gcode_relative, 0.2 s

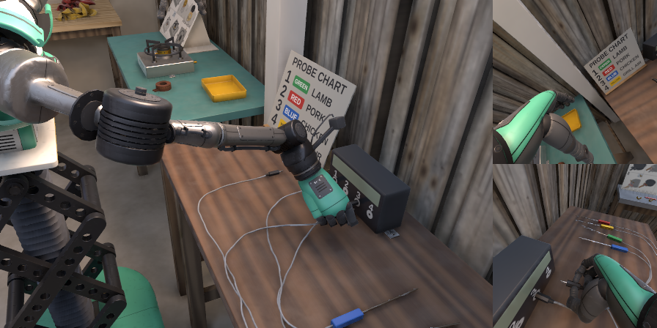R 606 -452 44, 47 11 -88, 0 -99 -13, 1, tips 18 34 106, 19 56 108, 6 44 63, -10 42 57, -22 41 51. L 446 141 355, 0 0 -100, -100 0 0, 96, tips 15 12 123, 21 -106 124, 4 -106 125, -13 -107 122, -28 -104 102. Base. Camera 154 -983 621, 33 77 -55, 92 -39 0

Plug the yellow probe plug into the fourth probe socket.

T1 G91 G1 X16.2 Y-6.3 Z-12.9 A0.0 B0.0 C0.0 S0.0
